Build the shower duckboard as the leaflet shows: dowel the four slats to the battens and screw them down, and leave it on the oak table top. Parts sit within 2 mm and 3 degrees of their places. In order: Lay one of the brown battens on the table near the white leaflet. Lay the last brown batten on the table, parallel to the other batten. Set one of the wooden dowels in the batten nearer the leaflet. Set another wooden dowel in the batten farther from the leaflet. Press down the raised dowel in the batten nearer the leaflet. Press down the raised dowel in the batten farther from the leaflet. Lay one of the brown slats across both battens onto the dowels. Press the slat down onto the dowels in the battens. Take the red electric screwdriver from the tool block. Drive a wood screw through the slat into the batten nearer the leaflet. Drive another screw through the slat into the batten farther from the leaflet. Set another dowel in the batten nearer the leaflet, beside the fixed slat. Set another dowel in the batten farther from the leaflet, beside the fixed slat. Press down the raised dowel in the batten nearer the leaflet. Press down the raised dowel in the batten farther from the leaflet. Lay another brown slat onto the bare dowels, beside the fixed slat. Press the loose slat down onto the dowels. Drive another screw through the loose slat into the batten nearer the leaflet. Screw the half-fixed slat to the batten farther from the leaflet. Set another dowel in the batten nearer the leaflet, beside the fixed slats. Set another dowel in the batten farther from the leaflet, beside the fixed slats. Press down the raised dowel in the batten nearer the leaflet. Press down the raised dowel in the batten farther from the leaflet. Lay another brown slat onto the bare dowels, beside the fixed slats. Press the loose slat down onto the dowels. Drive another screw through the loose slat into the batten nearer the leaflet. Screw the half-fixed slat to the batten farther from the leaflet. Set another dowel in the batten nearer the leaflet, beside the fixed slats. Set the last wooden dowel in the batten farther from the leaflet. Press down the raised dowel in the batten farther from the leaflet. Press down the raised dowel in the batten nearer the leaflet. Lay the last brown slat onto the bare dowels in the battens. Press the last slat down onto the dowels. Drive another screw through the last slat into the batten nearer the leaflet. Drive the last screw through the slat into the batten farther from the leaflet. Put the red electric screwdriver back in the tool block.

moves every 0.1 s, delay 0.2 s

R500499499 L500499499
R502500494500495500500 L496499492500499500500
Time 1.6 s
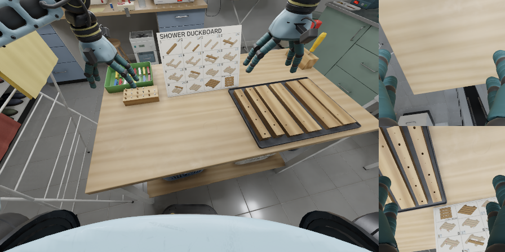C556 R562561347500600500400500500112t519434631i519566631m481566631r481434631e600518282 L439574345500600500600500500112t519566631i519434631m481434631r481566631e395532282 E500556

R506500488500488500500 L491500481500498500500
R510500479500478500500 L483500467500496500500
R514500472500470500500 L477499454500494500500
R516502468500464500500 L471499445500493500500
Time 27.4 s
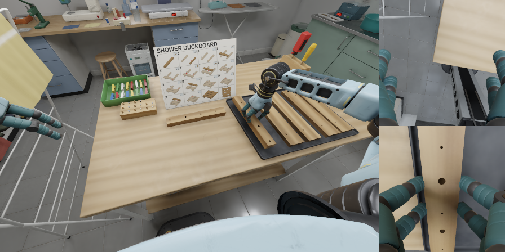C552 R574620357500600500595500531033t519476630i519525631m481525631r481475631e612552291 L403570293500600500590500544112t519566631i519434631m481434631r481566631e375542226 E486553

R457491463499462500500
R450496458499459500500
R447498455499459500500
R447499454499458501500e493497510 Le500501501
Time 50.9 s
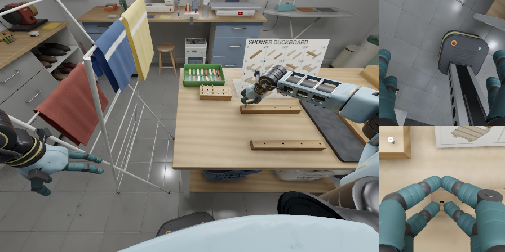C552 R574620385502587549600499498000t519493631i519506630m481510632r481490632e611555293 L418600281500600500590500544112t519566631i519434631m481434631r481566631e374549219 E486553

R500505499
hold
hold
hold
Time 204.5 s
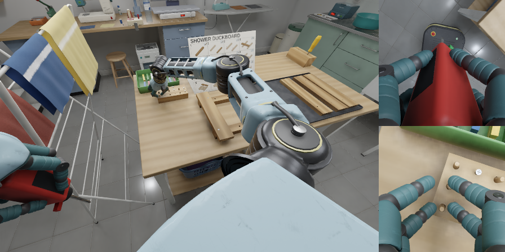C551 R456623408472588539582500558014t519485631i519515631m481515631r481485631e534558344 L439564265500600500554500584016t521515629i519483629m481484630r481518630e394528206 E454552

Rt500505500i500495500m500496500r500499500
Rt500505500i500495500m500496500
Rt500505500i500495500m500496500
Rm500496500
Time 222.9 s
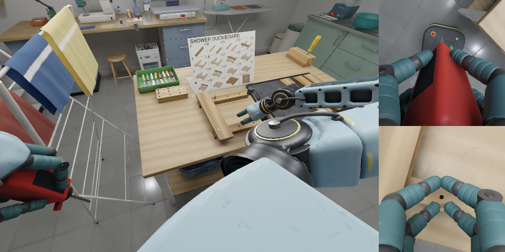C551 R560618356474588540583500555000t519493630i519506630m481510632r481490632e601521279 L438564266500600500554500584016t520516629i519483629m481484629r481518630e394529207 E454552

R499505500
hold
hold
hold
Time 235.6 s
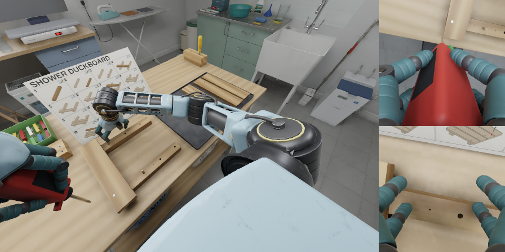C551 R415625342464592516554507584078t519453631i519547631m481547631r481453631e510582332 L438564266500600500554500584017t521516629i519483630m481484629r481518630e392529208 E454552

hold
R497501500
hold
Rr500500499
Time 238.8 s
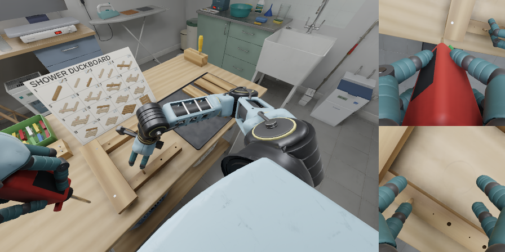C551 R457616309462592506516500599078t519453631i519547631m481547631r481453631e546581338 L438564266500600500554500584017t521516629i519483630m481484629r481518630e394529207 E454552

R500515498
R500514499
R500513500
R500514500
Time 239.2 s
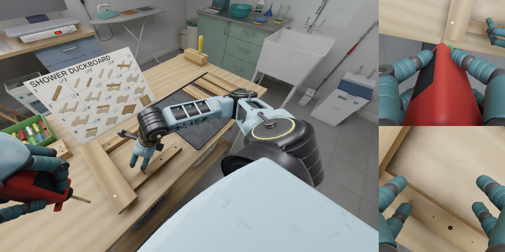C551 R457621309462592506516500599078t519453631i519547631m481547631r481453631e546582338 L438564266500600500554500584017t521516629i519483630m481484629r481518630e394529207 E454552

R499516500r500500501
R499518500
R499520500
R498521500
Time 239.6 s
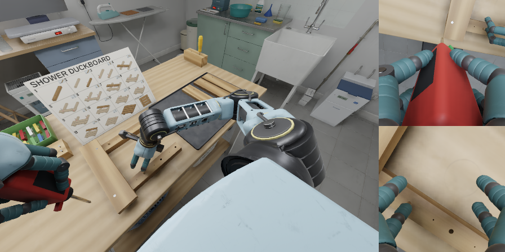C551 R456623310461592504516503599078t519453631i519547631m481547631r481453630e547583338 L438564266500600500554500584017t521516629i519483630m481484629r481518630e393529207 E454552

R499519499r500500503
hold
R499500500500500500500t500501500i500499500m500499500r500500504
hold
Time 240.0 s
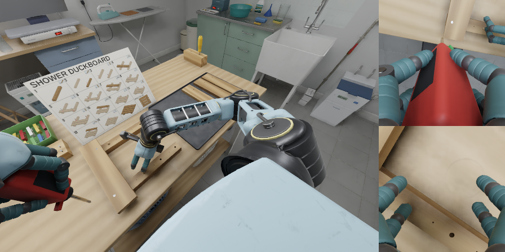C551 R455625310461592501516505599078t519453631i519547631m481547631r481453629e547583337 L438564266500600500554500584017t521516629i519483630m481484629r481518630e393529207 E454552

hold
Rr500501502 L501498498
hold
R500499498504501500500t500499500i500501500m500501500r500500501
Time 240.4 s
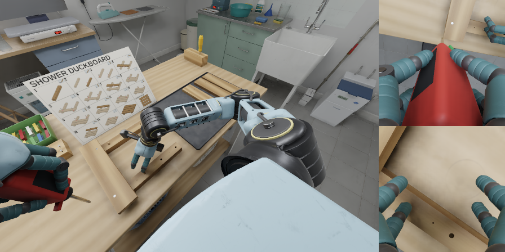C551 R456624309462592499515507599077t519454631i519546631m481546631r481452632e548582337 L438564266500600500554500584017t521516629i519483630m481484629r481518630e394529207 E454552

R500493498505501500500r500498501
R500486498507501500500r500498500
R500483498507501500500r500500499
R501484498506501500500r500502498
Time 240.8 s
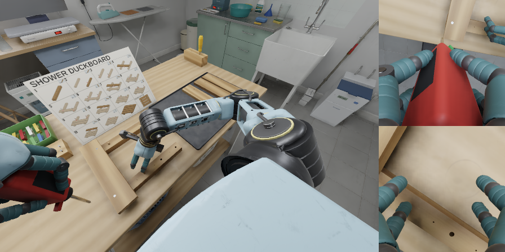C551 R456622309462592504516502599078t519453631i519547631m481547631r481451633e547582337 L438564266500600500554500584017t521516629i519483630m481484629r481518630e394529207 E454552

Rr500501498
Rr500501499
hold
hold
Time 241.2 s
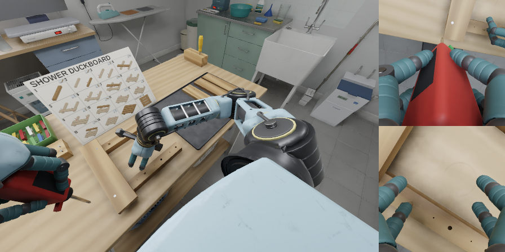C551 R456618309461592509517497599078t519453631i519547631m481547631r481453632e545582338 L438564266500600500554500584017t521516629i519483630m481484629r481518630e394529207 E454552

R508497510500502499500
R517493522499504498500
R528490537498507496500
R535488547497509495500
R539487554496510494500
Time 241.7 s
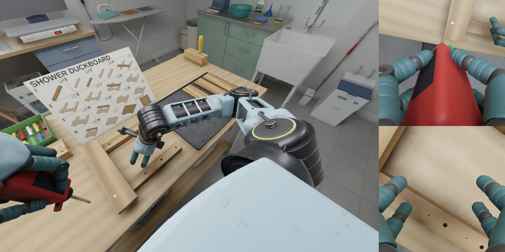C551 R460617314463593510520498598078t519453631i519547631m481547631r481453631e551578339 L438564266500600500554500584017t521516629i519483630m481484629r481518630e394529207 E454552

R541486556496510494500
R541488557497510494500
R541491557497510494500
R541495557497511493500
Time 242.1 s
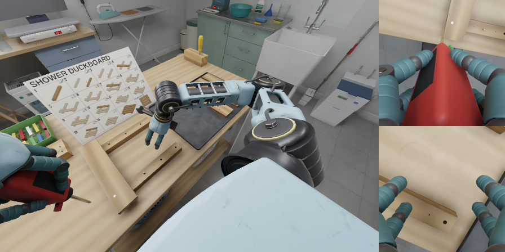C551 R473613333471595509531501595078t519453631i519547631m481547631r481453631e566566337 L438564266500600500554500584017t521516629i519483630m481484629r481518630e394529206 E454552

R542497557497511493500
R542498558497511493500
R542499558497510494500
R542500557497510494500
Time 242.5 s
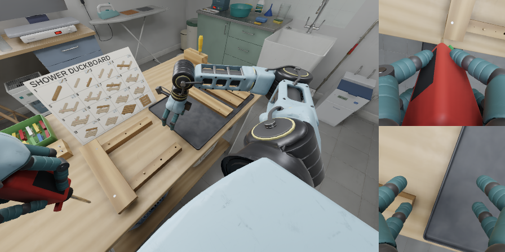C551 R488611354479598508543502590078t519453631i519547631m481547631r481453631e575559334 L438564266500600500554500584017t521516629i519483630m481484629r481518630e394529206 E454552

R542501557497510493500
R542503557497511493500
R541505557497511493500
R540508556498510493500
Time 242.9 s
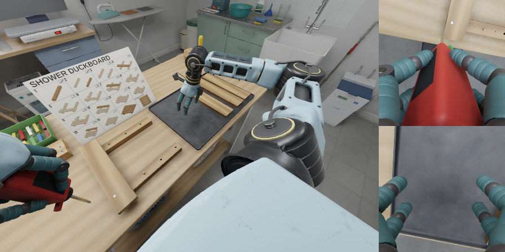C551 R501611372486599505553503585078t519453631i519547631m481547631r481453631e576557334 L438564266500600500554500584017t521516629i519483630m481484629r481518630e394529206 E454552

R539509553498510493500
R535508547498509494500
R529507539499507495500
R521505528500505496500
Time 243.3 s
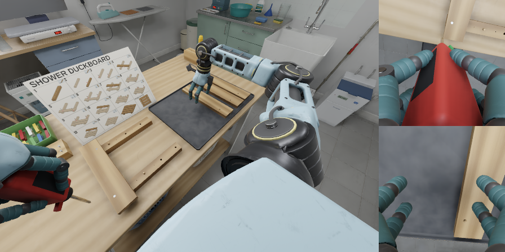C551 R517614395495600501564502577078t519453631i519547631m481547631r481453631e569562337 L438564265500600500554500584017t521516629i519483630m481484629r481518630e394529206 E454552

R514504518500503496500
R507502509501502497500
R502500503
hold
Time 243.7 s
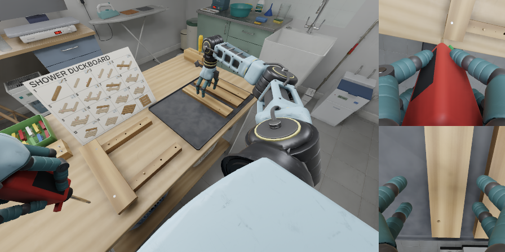C551 R524616405499600499569502572078t519453631i519547631m481547631r481453631e563564339 L438564265500600500554500584017t521516629i519483630m481484629r481518630e394529206 E454552

hold
hold
hold
hold
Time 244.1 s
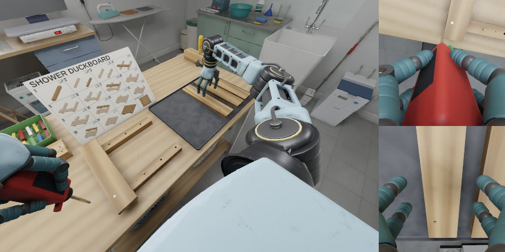C551 R524616406500600500569500572078t519453631i519547631m481547631r481453631e563564339 L438564265500600500554500584017t521516629i519483630m481484629r481518630e394529206 E454552

hold
R500499497
hold
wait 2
R500509499
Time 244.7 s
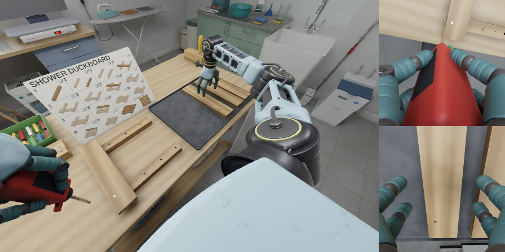C551 R524616406500600501569500572078t519453631i519547631m481547631r481453631e563564339 L438564265500600500554500584017t521516629i519483630m481484629r481518630e394529206 E454552

R500519499499500500500
R500525499
R500525499
R500524499
R501522498
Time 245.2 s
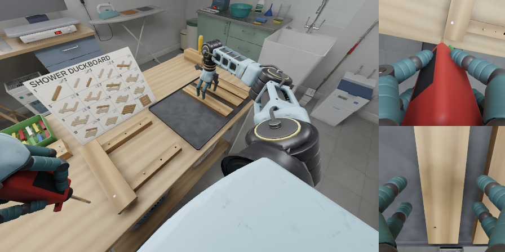C551 R524623406500600499569501572078t519453631i519547631m481547631r481453631e562566339 L438564265500600500554500584017t521516629i519483630m481484629r481518630e394529206 E454552

R501518498
R500514498
R500508498
hold
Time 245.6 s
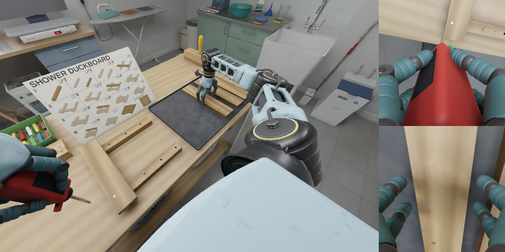C551 R525631406500600499569501572078t519453631i519547631m481547631r481453631e561568339 L438564265500600500554500584017t521516629i519483630m481484629r481518630e394529206 E454552

R500500498
hold
hold
Rt500505500i500496500m500496500r500504500
hold
